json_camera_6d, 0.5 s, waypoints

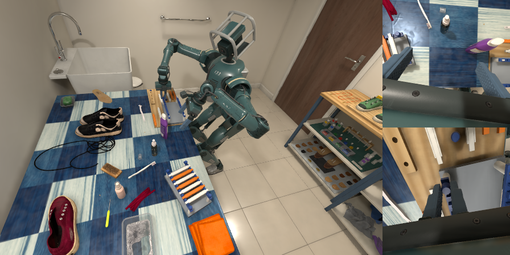R -210 -231 1317, -10 72 69, 95 -13 27, 16. L -48 -44 876, -58 62 52, -10 -69 71, 110. Base. Camera 1594, 10 -72 -69
{"right": {"position": [-0.210, -0.231, 1.317], "rotation": [-0.281, -0.684, 0.673, 0.955, -0.127, 0.270], "gripper": 0.016}, "left": {"position": [-0.048, -0.044, 0.876], "rotation": [-0.805, -0.363, -0.469, -0.103, -0.693, 0.714], "gripper": 0.110}, "base": [0.000, 0.000, 0.000]}

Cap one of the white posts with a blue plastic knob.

{"right": {"position": [-0.212, -0.216, 1.330], "rotation": [-0.281, -0.683, 0.674, 0.954, -0.125, 0.271], "gripper": 0.000}, "left": {"position": [-0.047, -0.044, 0.876], "rotation": [-0.805, -0.363, -0.469, -0.103, -0.693, 0.714], "gripper": 0.110}, "base": [0.000, 0.000, 0.000]}
